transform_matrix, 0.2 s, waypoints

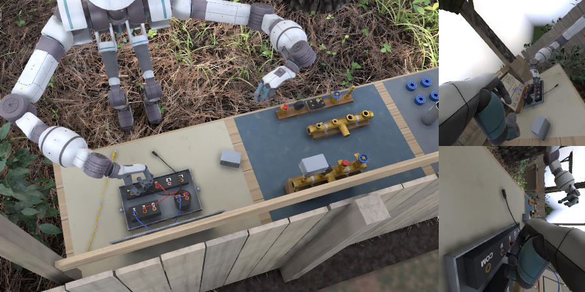R 911 -58 56, 67 30 -68, -44 90 -4, 0, tips 26 43 133, 27 68 136, 9 56 79. L 744 487 291, 32 -38 -87, -35 80 -49, 13, tips 24 -35 133, 26 -81 135, 8 -54 93. Base. Camera 1549 -33 1701, -41 18 -89, 29 96 6
right matrix: -0.597 -0.437 0.672 0.911 -0.324 0.899 0.296 -0.058 -0.734 -0.041 -0.678 0.056; gripper: 0.000; thumb: 0.026 0.043 0.133; index: 0.027 0.068 0.136; middle: 0.009 0.056 0.079
left matrix: -0.878 -0.351 0.324 0.744 -0.461 0.801 -0.382 0.487 -0.126 -0.485 -0.865 0.291; gripper: 0.013; thumb: 0.024 -0.035 0.133; index: 0.026 -0.081 0.135; middle: 0.008 -0.054 0.093
base: 0.000 0.000 0.000

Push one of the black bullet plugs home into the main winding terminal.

right matrix: -0.597 -0.437 0.673 0.913 -0.324 0.899 0.297 -0.055 -0.734 -0.040 -0.678 0.054; gripper: 0.001; thumb: 0.026 0.046 0.132; index: 0.028 0.064 0.133; middle: 0.009 0.056 0.080
left thumb: 0.024 -0.034 0.133; middle: 0.008 -0.054 0.092
